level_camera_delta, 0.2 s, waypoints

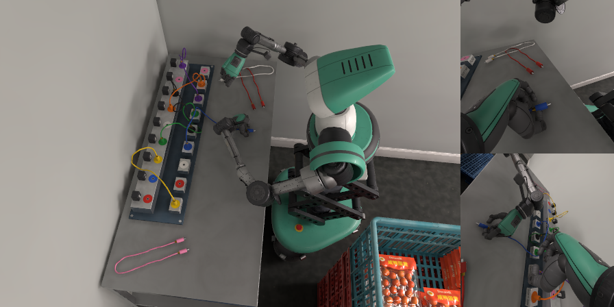R -22 1219 1106, -22 97 13, -49 0 -87, 12, tips 17 28 107, 17 66 108, 6 44 74, -10 40 66, -21 39 59. L 57 1402 974, 47 88 -5, -10 0 -99, 11, tips 17 -28 106, 18 -65 108, 6 -44 74, -10 -40 66, -22 -39 60. Base. Camera 1412, -2 86 52, 100 2 0

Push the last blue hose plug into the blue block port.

R500500500500500500499i500500500m500499500r500500499l500500500 L500508500500500500501t500501500i500500500m500499500r500500500l501500501 B500500500
